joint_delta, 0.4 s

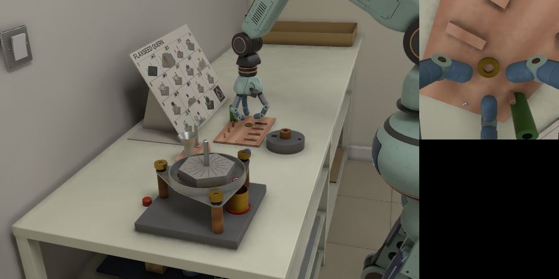R joints 21 51 90 3 35 -23, 511 -201 36, 0 1 -100, 100 -1 0, 36, tips 0 -26 133, 23 13 133, -23 13 133. Torso joints 318. Base. Camera 87 1248 647, 33 -85 -41, -94 -34 -5

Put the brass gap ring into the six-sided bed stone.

R499514495500486502501t500500500i501500500m500500500 B500500500
